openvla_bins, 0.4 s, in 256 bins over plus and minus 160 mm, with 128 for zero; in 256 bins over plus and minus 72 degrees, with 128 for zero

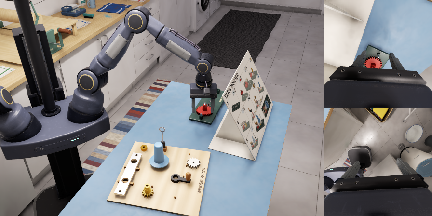R -747 112 942, 3 82 57, -91 26 -32, 110. L 178 6 1430, 4 82 57, -100 0 7, 68. Base. Camera 1768, -4 -82 -57

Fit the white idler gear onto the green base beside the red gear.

128 128 128 128 128 128 255 111 170 71 129 143 138 157 128 128 128
